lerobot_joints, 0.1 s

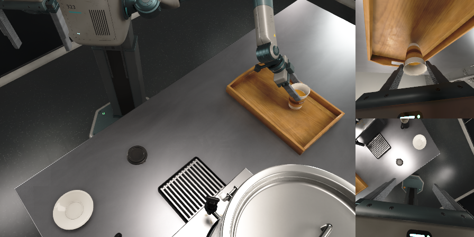R joints 142 6 -106 69 142 -101 61, 522 27 1475, 0 0 -100, 0 -100 0, 128. L joints 50 114 -83 105 43 -54 102, 271 908 1042, 12 69 -71, -98 18 1, 76. Torso joints 798. Camera 1077 420 1976, -56 -3 -83, -6 100 1
{"right_j1.pos": 142.1, "right_j2.pos": 5.8, "right_j3.pos": -106.5, "right_j4.pos": 69.1, "right_j5.pos": 141.5, "right_j6.pos": -100.8, "right_j7.pos": 60.5, "right_grip.pos": 100, "left_j1.pos": 50.4, "left_j2.pos": 113.7, "left_j3.pos": -83.4, "left_j4.pos": 105.2, "left_j5.pos": 43.3, "left_j6.pos": -54.5, "left_j7.pos": 102.0, "left_grip.pos": 60, "t1.pos": 798.0}

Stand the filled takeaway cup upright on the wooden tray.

{"right_j1.pos": 142.1, "right_j2.pos": 5.8, "right_j3.pos": -106.5, "right_j4.pos": 69.1, "right_j5.pos": 141.5, "right_j6.pos": -100.8, "right_j7.pos": 60.5, "right_grip.pos": 100, "left_j1.pos": 50.0, "left_j2.pos": 113.4, "left_j3.pos": -82.6, "left_j4.pos": 103.6, "left_j5.pos": 47.4, "left_j6.pos": -53.4, "left_j7.pos": 99.3, "left_grip.pos": 55, "t1.pos": 798.1}
